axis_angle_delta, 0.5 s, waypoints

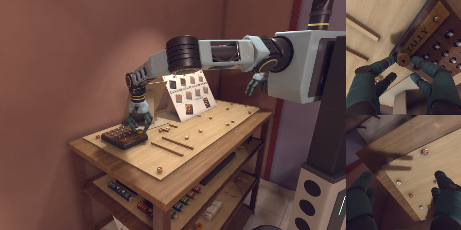R 487 -227 135, 15 0 -99, 0 100 0, 112, tips 19 -66 131, 19 66 131, -19 66 131, -19 -66 131. L 395 561 67, 12 -6 -99, 48 87 0, 28, tips 19 22 131, 19 -22 131, -19 -22 131, -19 22 131. Base. Camera -429 790 418, 86 -40 -33, -43 -90 0

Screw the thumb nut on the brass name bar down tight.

right position: 0.0 0.0 0.0
left position: -0.2 2.1 0.0; rotation: 0.01 0.00 1.00 72.4; gripper: 2.7; thumb: 0.0 0.0 0.0; index: 0.0 0.0 0.0; middle: 0.0 0.0 0.0; ring: 0.0 0.0 0.0
base: 0.0 0.0 0.0
